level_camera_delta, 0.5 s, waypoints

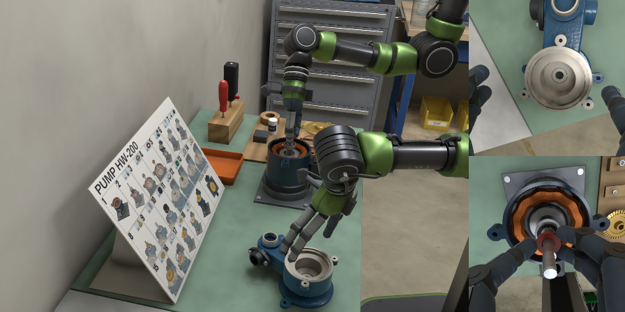R 157 571 1053, 2 100 1, 24 -2 97, 19, tips 0 -19 146, 12 18 147, -12 17 147. L 160 616 692, -29 96 -1, 70 22 68, 116, tips 0 67 146, 12 -66 147, -12 -66 147. Base. Camera 740, 1 52 85, 100 -2 0

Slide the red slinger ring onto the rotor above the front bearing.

R500512500500500500508t500495500i500504500m500504500 L500500501500500500501t500500500i500500500m500500500 B499500500
